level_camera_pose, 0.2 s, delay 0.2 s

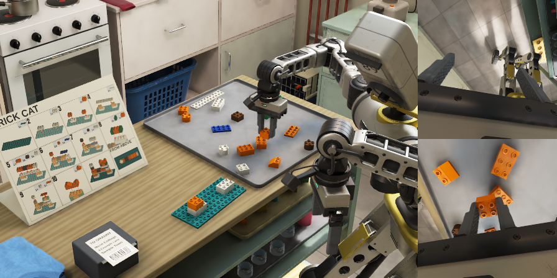R 183 1008 1690, 1 100 0, -82 0 58, 30. L 230 798 962, 0 100 0, -9 0 100, 110. Base. Camera 1081, 0 52 85, 100 0 0
R546752673501600500418500558030 L557699491500600500491500600110 B500500500

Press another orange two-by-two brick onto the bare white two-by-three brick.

R532752651500600500420500560000
